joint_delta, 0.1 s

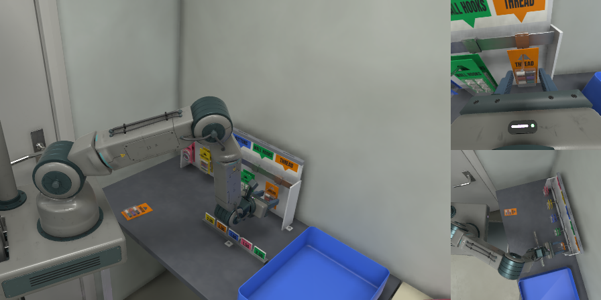R joints 23 64 10 109 -35 -64 -3, 697 -43 123, 93 29 -24, 30 -95 0, 54. Torso joints 609. Base. Camera -15 -847 906, 47 73 -50, 86 -50 8

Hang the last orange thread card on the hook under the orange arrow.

R503497499510498494498500 B500500500
